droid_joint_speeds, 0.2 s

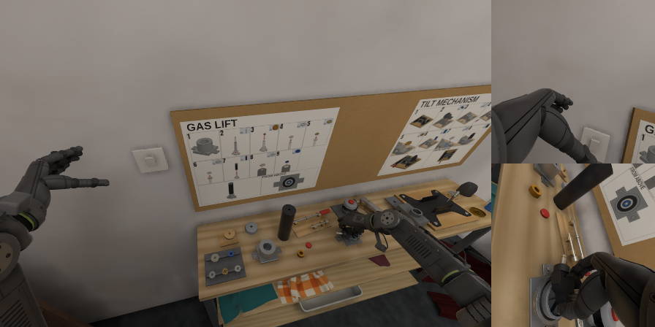R joints 6 54 -10 67 87 -42 -77, 480 -519 43, 19 -25 -95, 76 65 -2, 39, tips 11 9 104, 20 60 105, 5 61 105, -9 36 47, -18 36 43. L joints 18 17 14 142 27 -72 60, 503 233 475, 71 -60 -36, -70 -59 -41, 81, tips 13 10 103, 18 -89 104, 3 -89 105, -11 -90 102, -24 -88 86. Torso joints 813. Base. Camera 138 -20 716, 77 -17 -61, -21 -98 0

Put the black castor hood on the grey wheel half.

[0.00, 0.00, 0.00, 0.00, 0.00, 0.00, 0.00, 0.49, 0.000, -0.020, 0.002, 0.000, 0.013, 0.002, 0.000, 0.015, 0.003, 0.000, 0.000, 0.000, 0.000, 0.000, 0.000, 0.00, 0.00, 0.00, 0.00, 0.00, 0.00, 0.00, 0.00, 0.000, 0.000, 0.000, 0.000, 0.000, 0.000, 0.000, 0.000, 0.000, 0.000, 0.000, 0.000, 0.000, 0.000, 0.000, 0.000, 0.000, 0.000, 0.00]
